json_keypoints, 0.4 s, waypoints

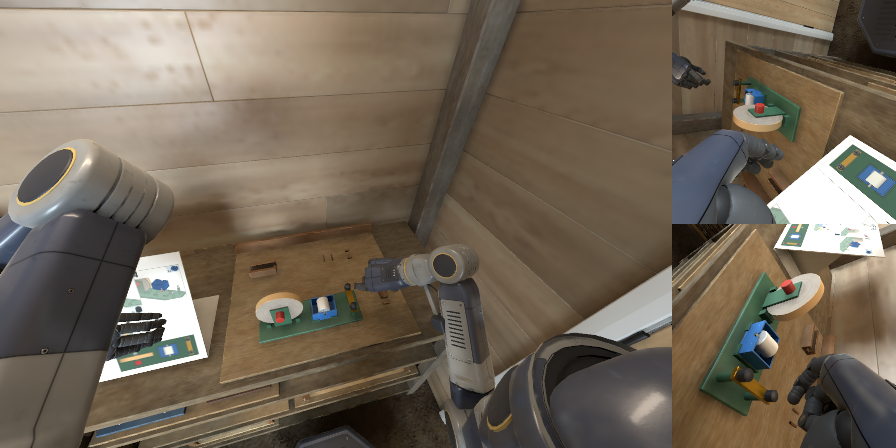R 417 -204 993, 42 -14 -90, 23 97 -4, 27, tips 16 18 109, 16 77 111, 7 43 74, -10 40 66, -22 39 59. L 397 345 1055, 63 5 -78, 22 95 24, 96, tips 15 12 123, 21 -106 124, 4 -106 125, -13 -107 122, -28 -104 102. Base. Camera 115 -20 1513, 73 -18 -66, -23 -97 0
{"right": {"points": [366.5, -187.7, 1100.3, 411.9, -227.3, 993.8, 422.7, -181.5, 991.8], "thumb": [15.6, 18.2, 108.7], "index": [15.7, 77.0, 110.5], "middle": [6.6, 43.4, 73.8], "ring": [-9.8, 40.2, 65.6], "little": [-21.6, 39.4, 59.1]}, "left": {"points": [321.8, 339.2, 1147.9, 410.1, 399.9, 1068.7, 384.3, 290.2, 1040.9], "thumb": [15.0, 12.0, 123.1], "index": [21.1, -105.7, 124.2], "middle": [4.0, -106.2, 125.3], "ring": [-12.6, -106.9, 121.5], "little": [-28.1, -104.4, 102.2]}, "base": [0.0, 0.0, 0.000]}

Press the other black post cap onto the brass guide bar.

{"right": {"points": [366.9, -241.2, 1136.9, 410.1, -288.4, 1030.6, 424.5, -227.7, 1027.9], "thumb": [13.9, 8.4, 118.2], "index": [14.9, 87.0, 120.4], "middle": [6.6, 43.3, 73.2], "ring": [-9.9, 40.4, 65.2], "little": [-20.8, 39.5, 59.2]}, "left": {"points": [321.6, 339.3, 1148.0, 409.9, 400.0, 1068.7, 384.1, 290.3, 1041.0]}, "base": [0.1, 0.0, 0.000]}
